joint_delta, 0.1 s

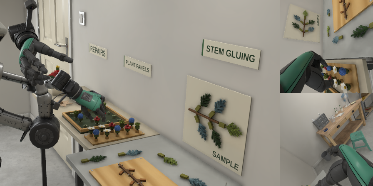R joints 71 6 5 135 -76 -113 67, 358 -451 1224, 73 -58 -35, -65 -75 -10, 96, tips 15 -12 123, 21 106 124, 4 106 125, -13 107 122, -28 104 102. L joints 80 12 -70 102 23 -95 23, 552 -46 910, 35 43 -83, -78 63 0, 24, tips 15 -20 124, 15 -74 125, 6 -43 75, -10 -40 66, -21 -39 60. Torso joints 178. Base. Camera 271 -1342 1414, 32 90 -28, 94 -33 3

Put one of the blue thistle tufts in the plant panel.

L481508491505488513510501t500500500i500500500m500500500r500501499l500500500 B500500500
